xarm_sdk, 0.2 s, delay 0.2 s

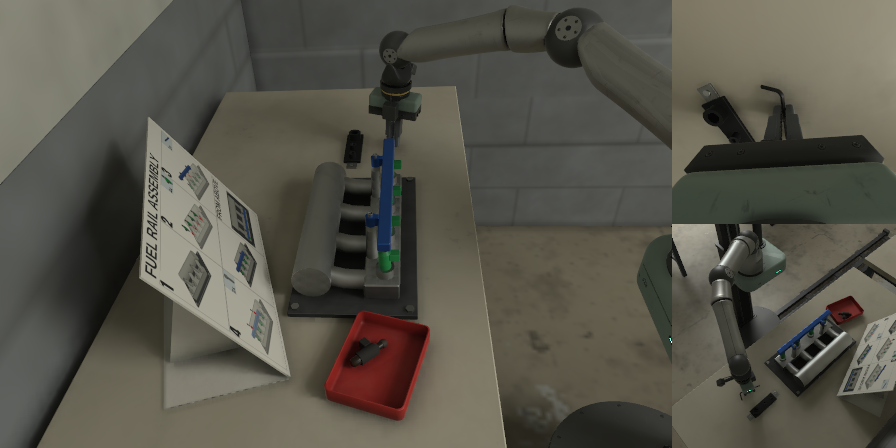R 576 -466 19, 5 -1 -100, -96 28 -5, 5. Camera 542 708 729, 12 -77 -63, -99 -10 -8
arm.set_servo_cartesian([575.7, -465.6, 19.0, -177.0, 0.2, -106.4])
arm.set_gripper_position(42)

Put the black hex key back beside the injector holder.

arm.set_servo_cartesian([573.4, -465.0, 13.2, -180.1, -0.1, -106.5])
arm.set_gripper_position(156)
